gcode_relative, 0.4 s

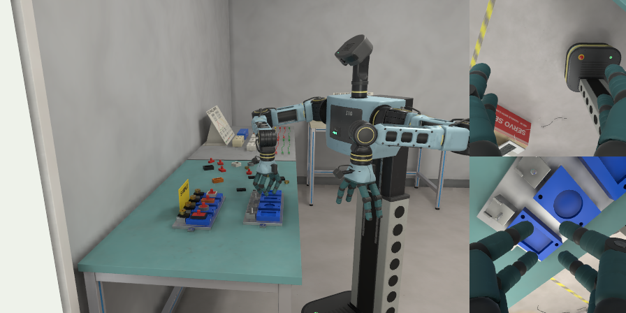R 444 -53 109, 0 1 -100, -97 -24 -1, 25, tips 19 -22 129, 19 19 129, -19 19 129, -19 -19 128. L 373 400 199, 0 0 -100, 0 -100 0, 112, tips 19 66 131, 19 -66 131, -19 -66 131, -19 66 131. Base. Camera 1077 1201 621, -36 -90 -25, -93 37 -3

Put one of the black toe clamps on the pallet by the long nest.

T1 G91 G1 X-3.7 Y-44.1 Z0.2 A0.1 B0.1 C-39.6 S35.0
T1 M100 (thumb) 0.0 -1.1 0.7
T1 M100 (index) 0.0 4.1 0.8
T1 M100 (middle) 0.0 4.1 0.8
T1 M100 (ring) 0.0 -3.3 1.9
